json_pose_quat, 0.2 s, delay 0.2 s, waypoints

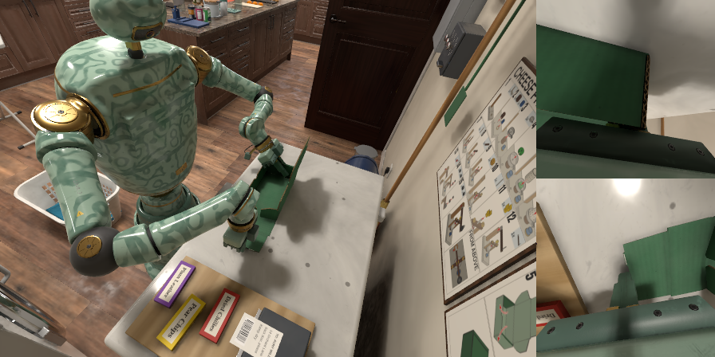R 509 -175 17, 0 0 -100, -6 100 0, 0. L 504 174 28, 69 5 -72, -7 100 0, 9. Base. Camera 695 -495 656, -26 67 -70, 90 42 7
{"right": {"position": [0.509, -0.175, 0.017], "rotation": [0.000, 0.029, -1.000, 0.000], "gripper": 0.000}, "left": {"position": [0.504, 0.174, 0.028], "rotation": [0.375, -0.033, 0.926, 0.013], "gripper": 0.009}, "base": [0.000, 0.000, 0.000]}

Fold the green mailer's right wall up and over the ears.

{"right": {"position": [0.508, -0.163, 0.045], "rotation": [0.000, 0.030, -1.000, -0.006]}, "left": {"position": [0.504, 0.174, 0.023], "rotation": [0.375, -0.037, 0.926, 0.015], "gripper": 0.000}}
